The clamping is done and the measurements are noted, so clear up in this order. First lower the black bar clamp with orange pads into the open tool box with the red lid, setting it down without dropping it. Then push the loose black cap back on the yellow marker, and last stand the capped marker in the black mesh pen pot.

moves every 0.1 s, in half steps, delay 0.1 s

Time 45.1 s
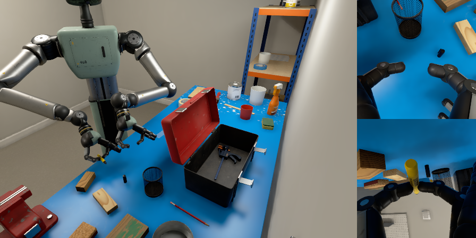C531 R411663430555563445575490565005t500486629i523589640m500509631r477583643e295587459 L448643431534565432409505458032t500526629i523397629m500476631r477398630e484621539

R463436457481474478500t500507496i500497502m500488493r500498500
R466432446481472478500t500508496i500496502
R476432435481472478500r500498501
R489432426482472480500i500498501r500497501
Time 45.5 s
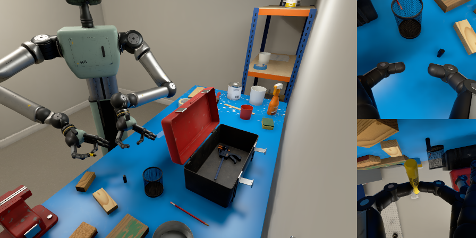C531 R403650423573545449561490578005t500486629i523586642m500509631r477580644e281580462 L448643431534565432409505458032t500526629i523397629m500476631r477398630e484621539

R506434419483474482500t500507496i500498501m500489493e509480491 L492512493500498500500
R519434417484474484500t500505498i500497501m500492496e530480479 L478532480500494500500
R525438420488476486500t500504498i500498501m500493497r500501500 L460550469500488500500
R525442425489478488500i500499500 L449558464499484498500
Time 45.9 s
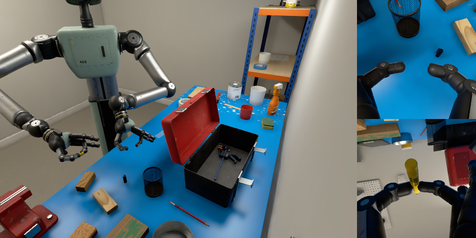C531 R404634405589525462540494591005t500486629i523582644m500509631r477577645e281575461 L445647428536565433410504456032t500526629i523397629m500476631r477398630e483620535

R521448438491482491500i500499500r500502499 L441556466499482498500
R516460455493488495500m500493496 L440552473499480498500
R509474475495494496500 L459540479498484496500
L484530479501492497500
